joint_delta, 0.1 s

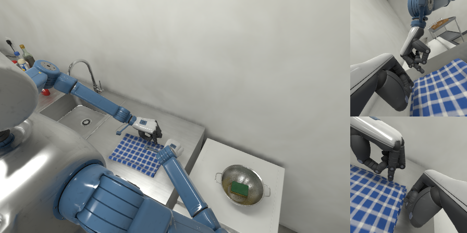R joints 15 41 -51 119 8 -64 66, 584 -118 99, 4 21 -98, 100 0 4, 0, tips 30 62 114, 25 68 177, 9 62 106, -14 57 94, -31 55 85. L joints 75 37 -119 99 33 5 35, 619 -22 131, 8 -38 -92, -25 89 -39, 0, tips 30 -62 114, 25 -66 176, 9 -62 105, -15 -58 94, -31 -55 85. Torso joints 636. Camera -10 -437 1149, 63 29 -72, 45 -89 3

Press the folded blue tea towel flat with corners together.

R494499495501489502506500t500501500i500501500m500500501r500500500l500500500 L519445443425481630510501t500500500i499498501m500500500r500500500l500500500
